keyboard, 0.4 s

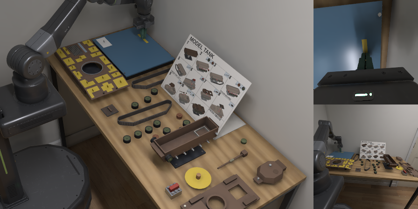R -7 1247 1903, 0 100 0, 83 0 55, 1. Base. Camera 2102, 4 68 73, 100 -5 0

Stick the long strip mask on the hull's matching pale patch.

> a7 r4 s5 x1
